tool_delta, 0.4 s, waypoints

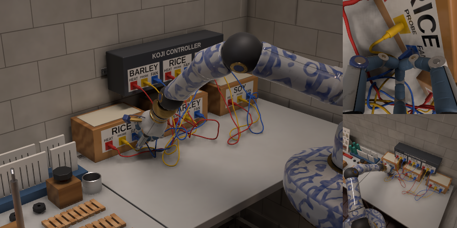R -106 703 1479, -39 77 50, 36 -38 85, 1, tips 0 -10 132, 5 3 129, -9 5 132. Base. Camera 1548, -1 38 92, 100 1 0

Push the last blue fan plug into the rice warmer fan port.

R506506504491513501499t500509494i491495493m513493490 B500500500
